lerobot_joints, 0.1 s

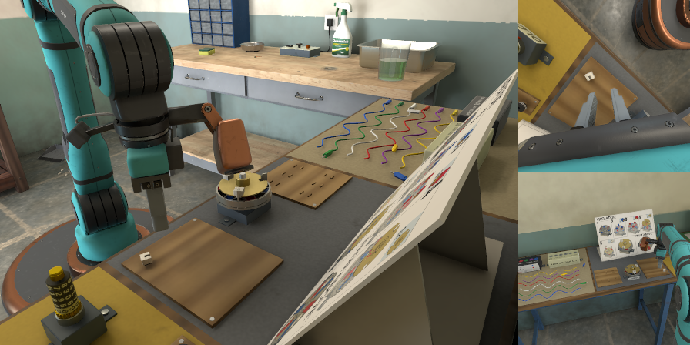R joints 24 2 101 0 77 -72, 624 -248 69, 0 1 -100, -75 66 0, 26. Camera 1003 -559 371, -49 75 -45, 85 53 -3
{"j1.pos": 23.9, "j2.pos": 2.3, "j3.pos": 100.5, "j4.pos": 0.4, "j5.pos": 77.2, "j6.pos": -72.4, "grip.pos": 24}

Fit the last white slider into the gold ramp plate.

{"j1.pos": 26.7, "j2.pos": 3.8, "j3.pos": 101.3, "j4.pos": 0.1, "j5.pos": 74.6, "j6.pos": -86.7, "grip.pos": 24}
